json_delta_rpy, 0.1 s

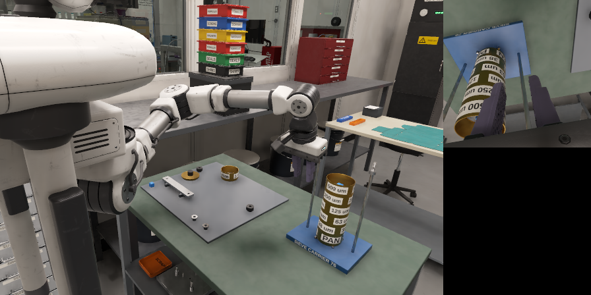R 715 -190 1075, 26 -1 -97, 5 100 0, 28. Base. Camera 8 -515 1440, 69 62 -37, 68 -73 4

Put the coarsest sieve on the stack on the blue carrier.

{"arm": {"position": {"x": 6.6, "y": 21.6, "z": -5.9}, "rotation": {"roll": -0.3, "pitch": 0.1, "yaw": 0.3}}}
